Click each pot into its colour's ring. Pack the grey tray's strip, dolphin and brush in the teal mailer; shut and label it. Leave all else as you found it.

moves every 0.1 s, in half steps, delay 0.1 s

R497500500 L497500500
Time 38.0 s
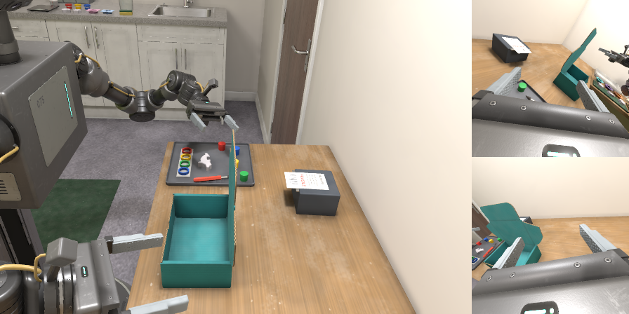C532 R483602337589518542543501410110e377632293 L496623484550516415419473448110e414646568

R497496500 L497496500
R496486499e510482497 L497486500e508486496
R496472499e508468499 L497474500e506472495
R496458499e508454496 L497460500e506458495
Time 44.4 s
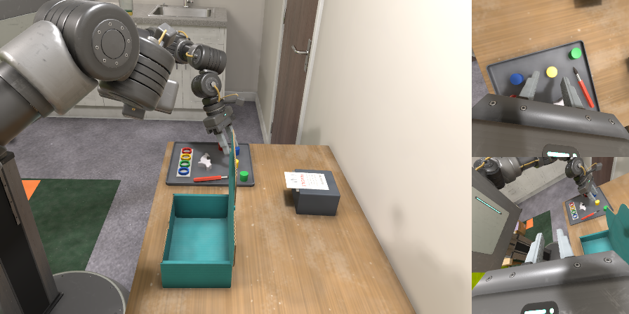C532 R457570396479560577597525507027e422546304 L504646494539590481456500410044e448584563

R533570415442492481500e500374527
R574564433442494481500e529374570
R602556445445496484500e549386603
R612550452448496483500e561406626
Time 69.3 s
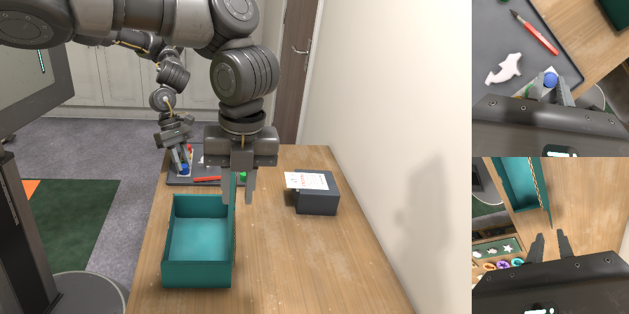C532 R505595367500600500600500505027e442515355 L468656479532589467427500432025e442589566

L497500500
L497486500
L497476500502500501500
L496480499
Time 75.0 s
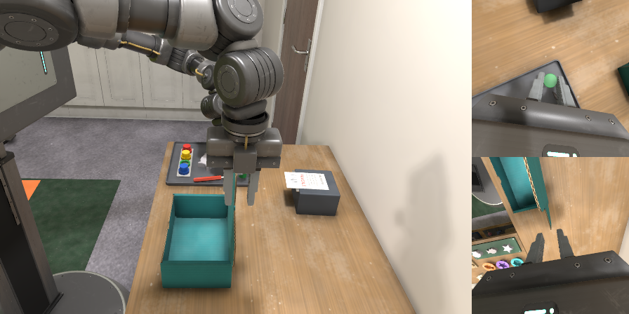C532 R506596367500600500600500505027e442515355 L512652477541587472443500418025e455586555

L406482554500516500500
L394488543500520500500
L390490530500520500500
L389492525500520500500
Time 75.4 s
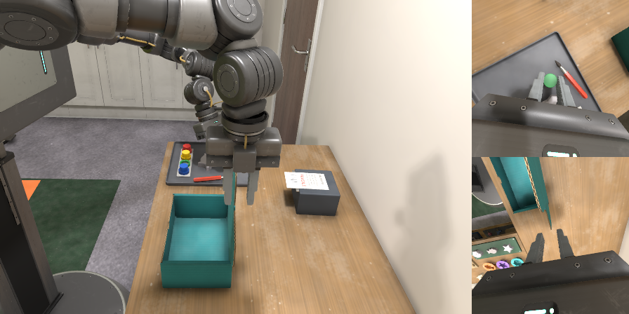C532 R506595368500600500600500505027e442515355 L493648487538587467433501426025e443581569

L388494524499520502500
L392494522499518502500
L414496518499514502500
L438498512500510500500
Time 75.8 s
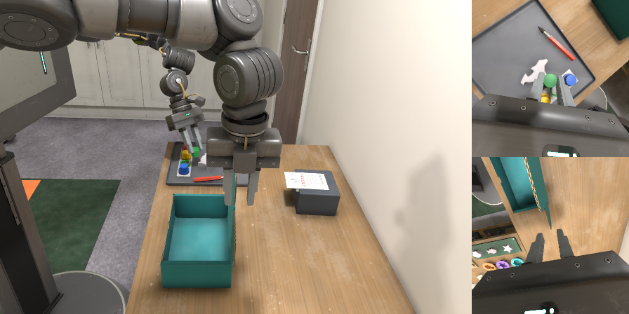C532 R506596368500600500600500505027e442515355 L471646491533587462424500435025e431576579

L467500506
hold
hold
hold
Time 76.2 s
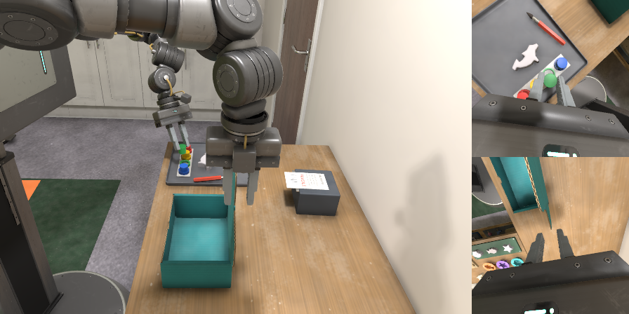C532 R506596367500600500600500505027e442515355 L465646492531587461422500437025e429575581

hold
hold
L497502500
L499504502
hold
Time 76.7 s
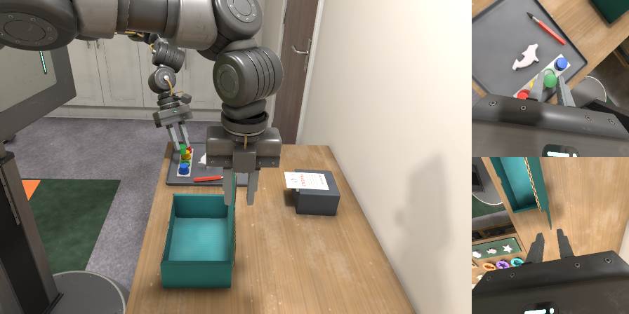C532 R506596367500600500600500505027e442515355 L465646493531587461422500437025e429575581

hold
hold
L504516491
L510532483
L510536485
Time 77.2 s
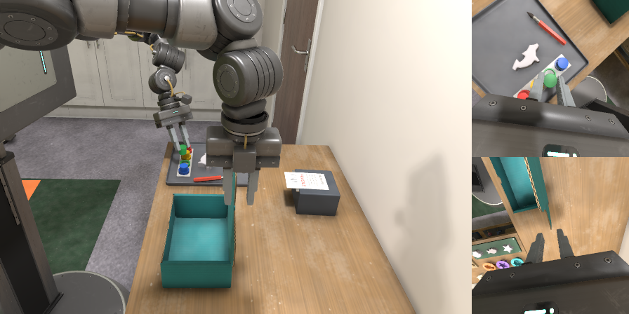C532 R506595368500600500600500505027e442515355 L466648491531587461422500437025e430578579

L506534492
L500532497
L497532500
L497532500e503514492
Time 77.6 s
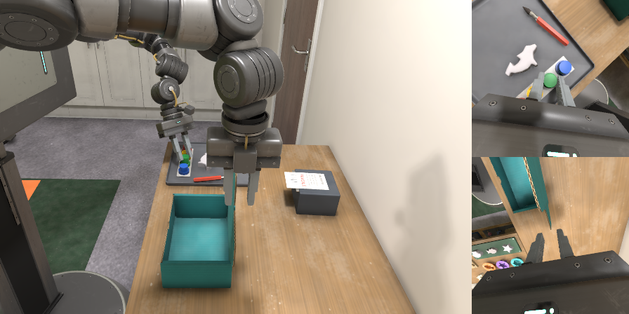C532 R506596368500600500600500505027e442515355 L468655490531587461422500437025e430582578

L496534502
L496536502
L496530502
L496516502
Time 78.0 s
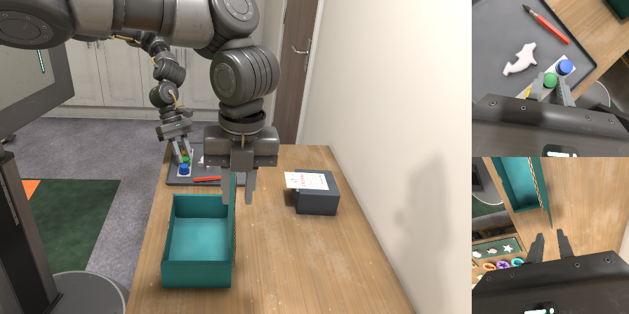C532 R505595367500600500600500505027e442515355 L468656490534585460422501437025e429581579

L496502502
L496488502
L496478502
L497480500
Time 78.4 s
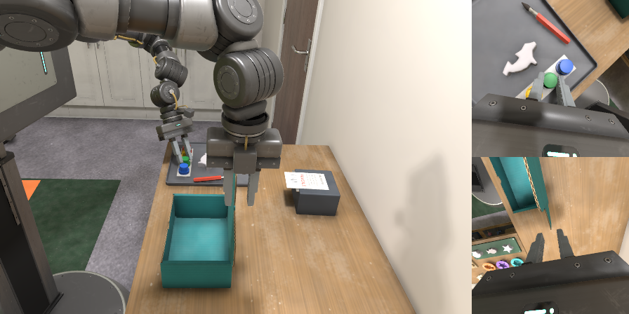C532 R506596368500600500600500505027e442515355 L468654490531587461422500437025e431580578

hold
hold
hold
L501476496
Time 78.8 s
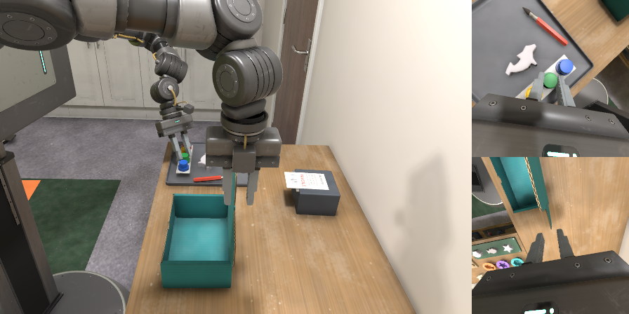C532 R506595367500600500600500505027e442515355 L467653490531587461422500437025e431580578

L500450486
L507430463
L515426437
L523436416e617490407
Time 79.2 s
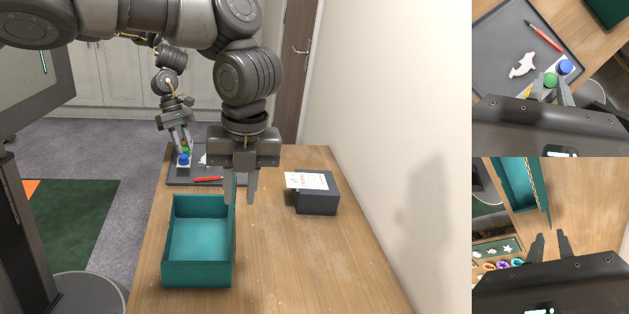C532 R506595368500600500600500505027e442515355 L469641485532586461422500437025e442578571

L526454401e624472389
L526470394500502500500e613458384
L526482391e598448378
L526488391e579460377
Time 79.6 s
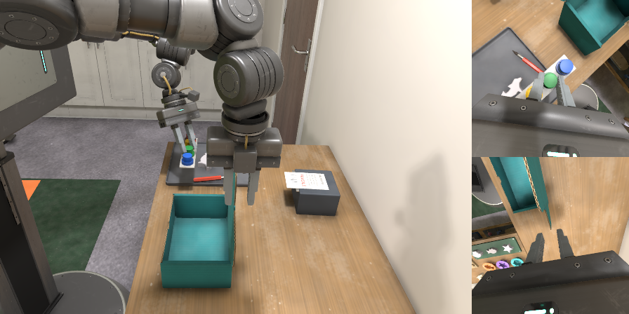C532 R506596367500600500600500505027e442515355 L475633464531587461422500438025e465570548

L527492389e563478380
L524496390e549482385
L527496389e539474386
L526494391
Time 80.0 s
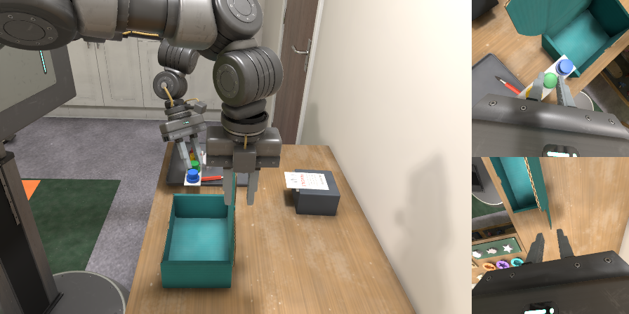C532 R506596368500600500600500505027e442515355 L481631441531587461422500438025e477563523

L526494391
L526498391
L526502391
L524508392
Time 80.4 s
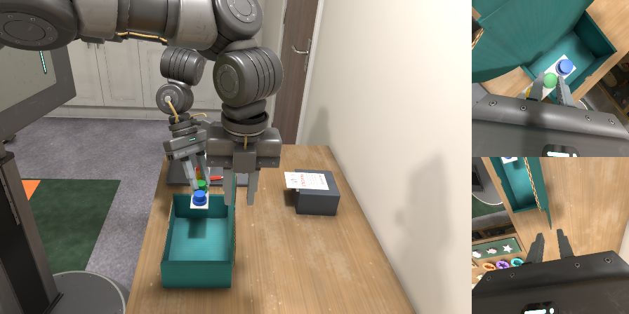C532 R506596367500600500600500505027e442515355 L487631417531587461422500438025e480563501

L523514398
L519516418
L512516445
L505510472
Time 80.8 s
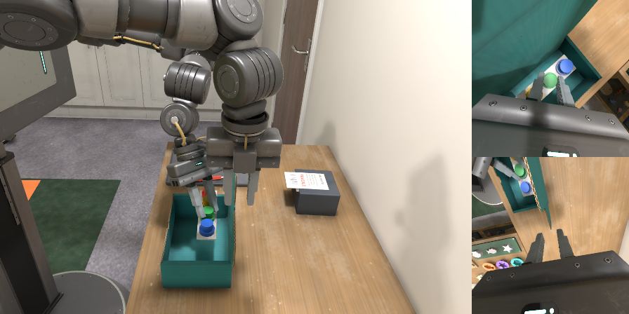C532 R506596367500600500600500505027e442515355 L492634398531587461422500438025e478565484

hold
hold
hold
hold
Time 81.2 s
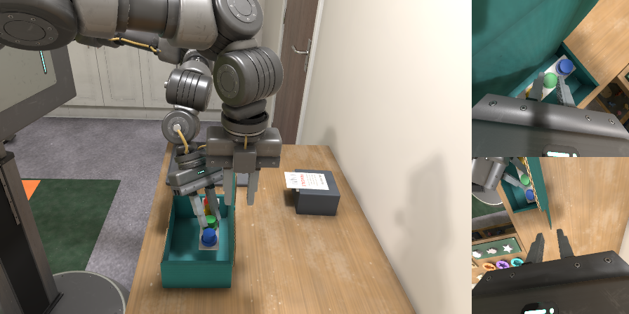C532 R506596368500600500600500505027e442515355 L493634396531586461422500438025e478566484

hold
L499518504
L501538508
L500558507
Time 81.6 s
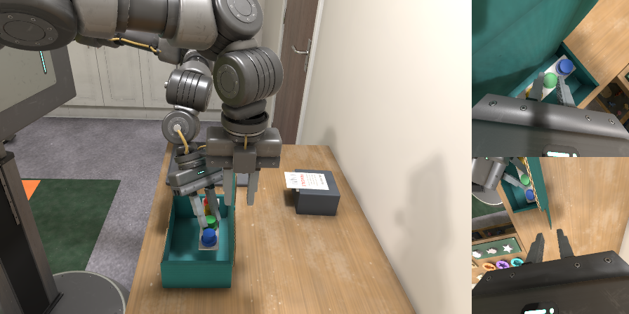C532 R506596367500600500600500505027e442515355 L493637396531587461422500438025e478568484

L499568504
L498568503
L497560500
L497546500
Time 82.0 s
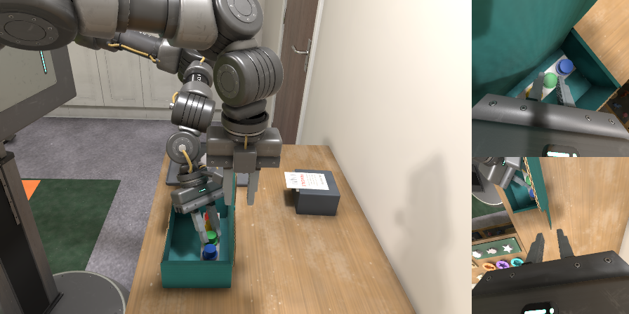C532 R506596367500600500600500505027e442515355 L494650397531587461422500438025e476577485

L497532500500500500510
L496518502500500500508
hold
hold
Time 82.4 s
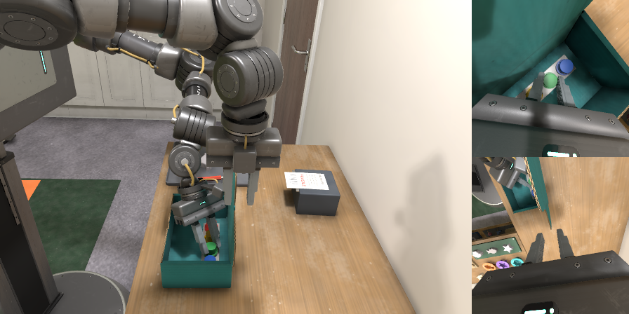C532 R506596367500600500600500505027e442515355 L494656397531587461422500438035e475580485

hold
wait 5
L497498500
hold
hold
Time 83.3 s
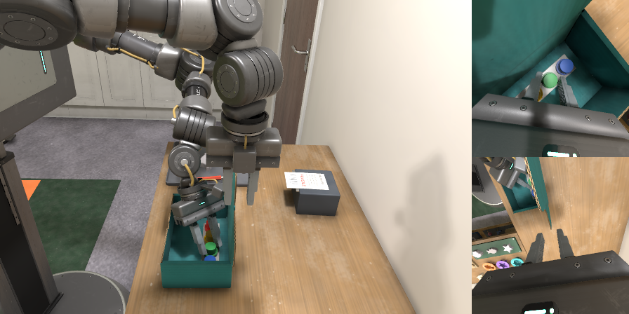C532 R506596367500600500600500505027e442515355 L494656397531587461422500438033e475580485

hold
L493482507
L486460512
L478436507
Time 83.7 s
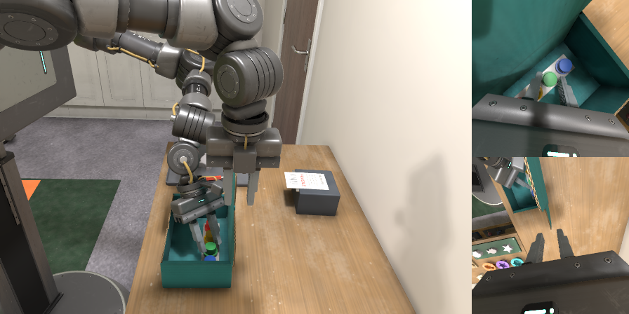C532 R506596367500600500600500505027e442515355 L493652398531586461422500438033e476578486

L474424502
L476428520504506501500e515446510
L480448549506514502518
L485474580508520503500
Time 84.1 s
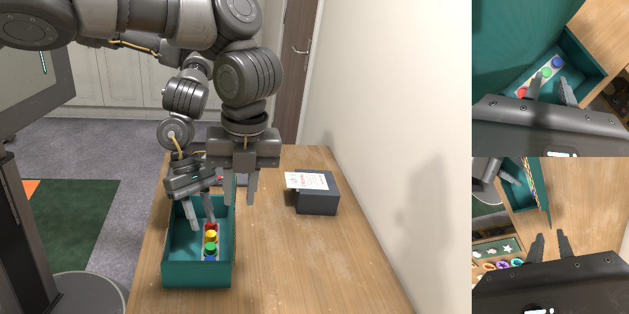C532 R506596367500600500600500505027e442515355 L488638402529587461419501441033e478568490

L490494601508524503500
L492506612509526501500
L492508612509526501500
L492506609510526502500
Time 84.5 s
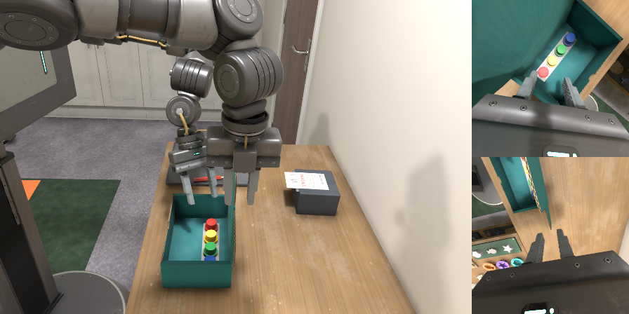C532 R506596368500600500600500505027e442515355 L487638424521590462410503457051e479566511

L494506606509524504500
L494506609508524503500
L494506609508524503500
L493506610510526502500e471484587
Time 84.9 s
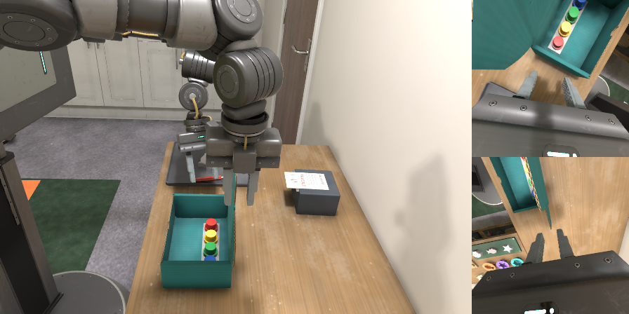C532 R506596367500600500600500505027e442515355 L486639447513592464404503474051e474564532

L493506607510526502500e469480579
L494506606509524501500
L494508606509524501500
L494512609510528502500
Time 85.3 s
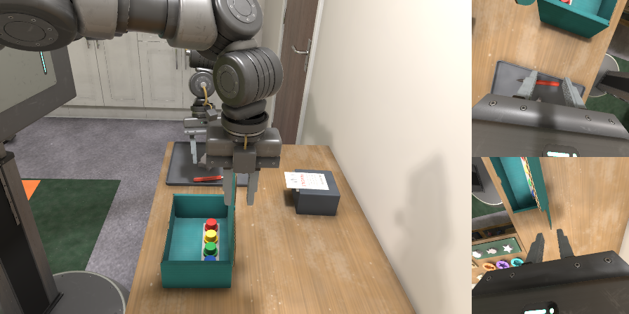C532 R506596367500600500600500505027e442515355 L485640469506595468400503492051e465561550

L494518609510528502500
L494526606508526503500
L494532596505522503500
L494530574503518502500
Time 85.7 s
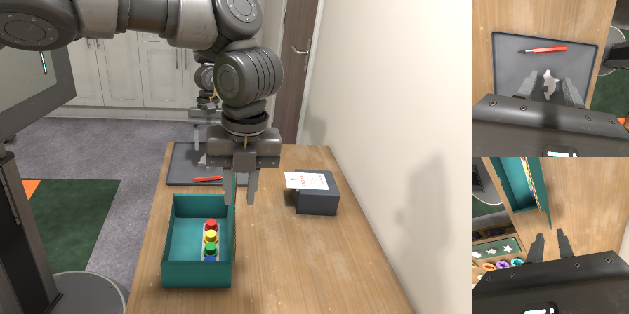C532 R506596368500600500600500505027e442515355 L484644491498596473401501511051e456560562

L496524551503512502500
L497514525502506501500
hold
hold
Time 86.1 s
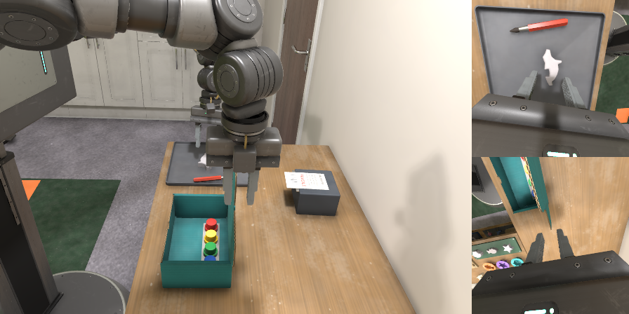C532 R506596368500600500600500505027e442515355 L484648498496596474401500517051e453561565

hold
hold
hold
L496516495
L495528489
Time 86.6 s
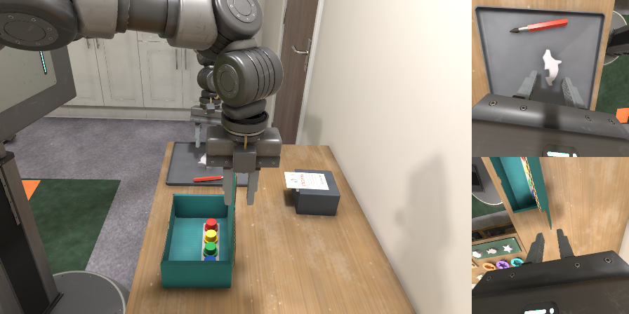C532 R506596368500600500600500505027e442515355 L484648498496597474401500517051e454562565

L495538489500498500500
L497538490
L496534492
L496528492e518508478
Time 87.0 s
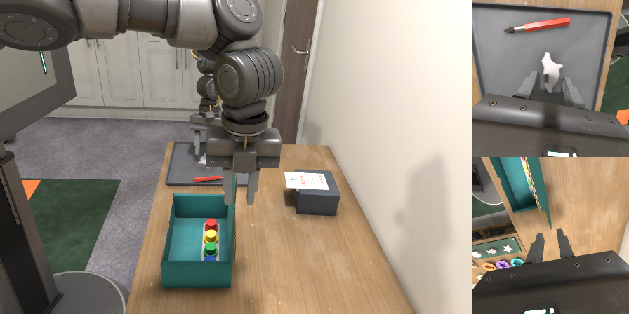C532 R506596368500600500600500505027e442515355 L484655496496597474401500516051e455566562

L496516495501500498500e515502482
Le508506489
hold
L496502502500500500460
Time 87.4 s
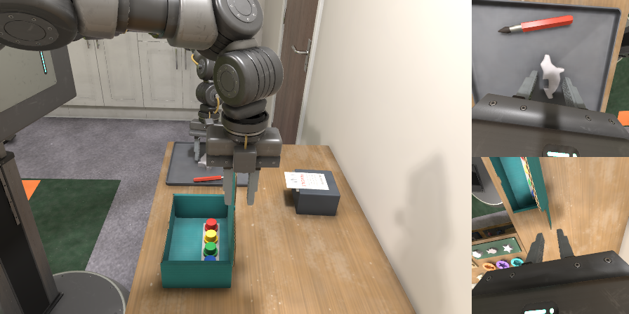C532 R506596367500600500600500505027e442515355 L483658495496597475401500516051e456566562

L499500502500500500460
L497500500500500500460
L498500499500500500460
L498502499500500500466
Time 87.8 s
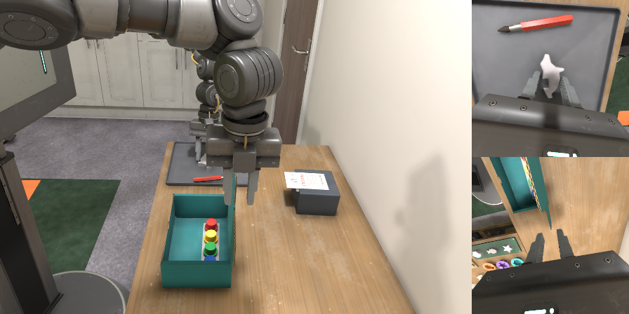C532 R506596368500600500600500505027e442515355 L483658495496597475401500516033e456566562

hold
hold
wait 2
L496480495
L496458485500498500500
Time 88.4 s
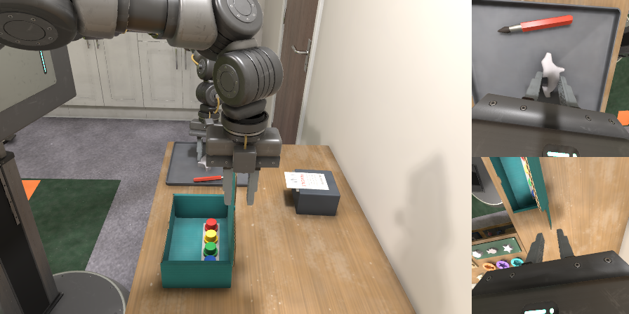C532 R506596367500600500600500505027e442515355 L483658495496597475401500516032e456566562

L496444458500494500500
L494444429500492500500
L494452408500490500500
L493464399500490500500e558486418
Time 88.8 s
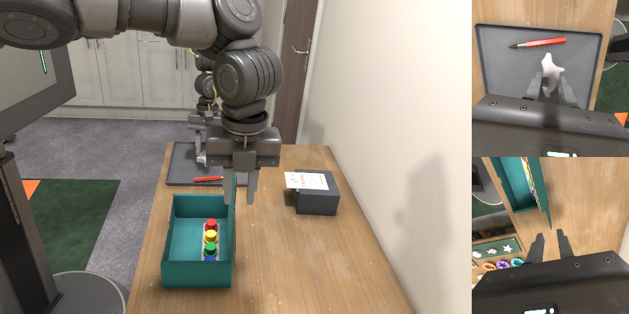C532 R506595368500600500600500505027e442515355 L483646484497597474401500512032e462562555

L491474398500488500500
L492474397500488500500
L492478397500488500500
L492478397500488500500
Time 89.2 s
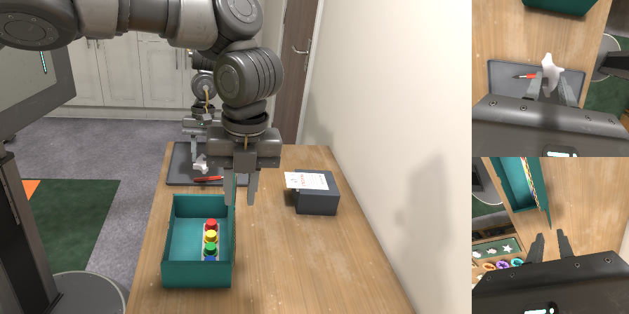C532 R506596368500600500600500505027e442515355 L482640463499597475400500503032e472560537

L492478397498488499500
L491480395498490499500
L492482397500488500500
L492486397500488500500
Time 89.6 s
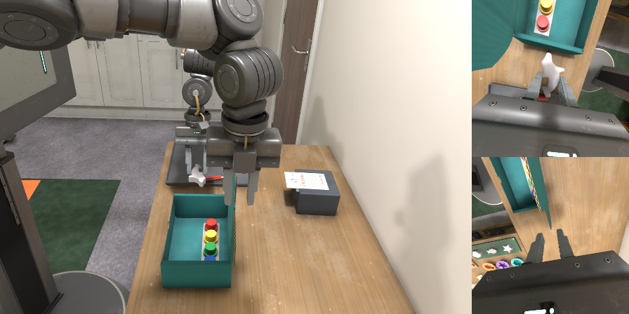C532 R506596367500600500600500505027e442515355 L481636441501597474400500495032e479559516

L492494397500488500500
L491502401498490499500
L494508422498492499500
L494512449
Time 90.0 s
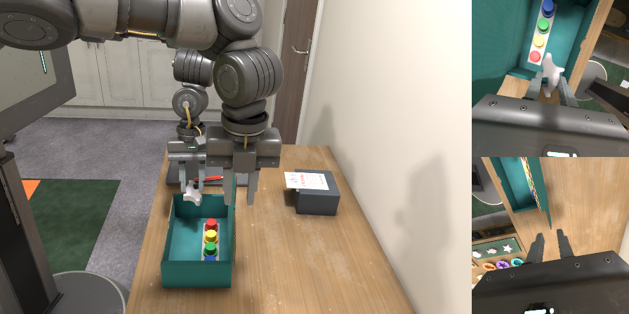C532 R506596367500600500600500505027e442515355 L480635420503597475401500487032e480559496

L496508475
L496504492500498500500
hold
hold
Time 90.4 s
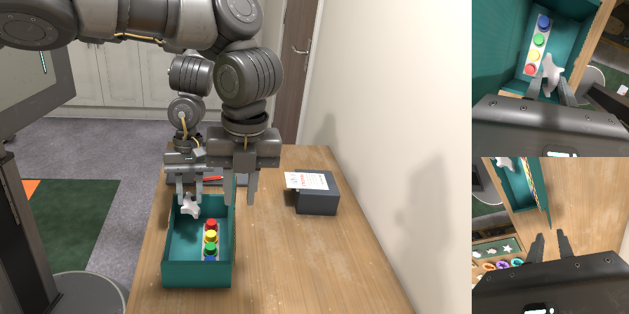C532 R506596368500600500600500505027e442515355 L479637415503597475401500485032e480560492

L498518503e500506497
L498538506500502497500
L498558506
L498568503
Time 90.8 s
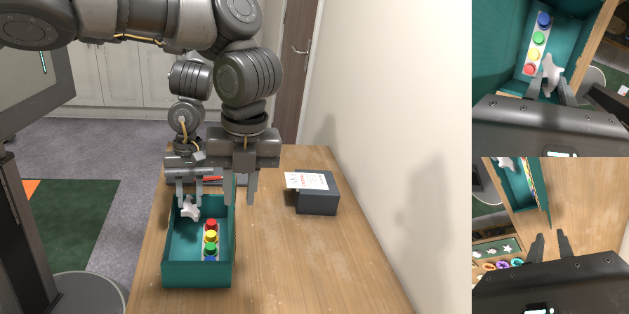C532 R506596367500600500600500505027e442515355 L479642415504597475401500485032e479563492

L497570500500500500500
L497560500
L497546500
L497532500500500500510
